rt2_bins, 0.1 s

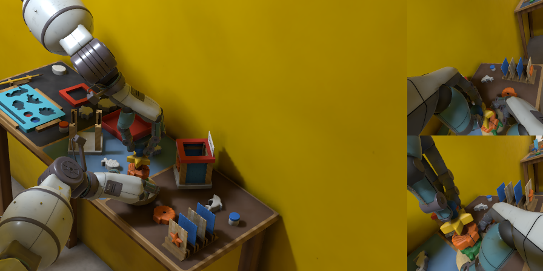R 627 71 31, 51 61 -60, 76 -65 -1, 49, tips 25 10 154, 23 104 155, 9 55 85. L 631 79 152, 0 -1 -100, -97 26 0, 17, tips 21 -37 153, 34 -75 155, 9 -74 154. Base. Camera 205 -1217 1166, 34 74 -58, 93 -35 10

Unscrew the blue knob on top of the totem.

0 128 128 128 128 128 128 181 128 128 128 128 128 128 128 128 128 128 127 128 127 127 162 250 128 128 128 128 128 128 128 128 128 128 128 128
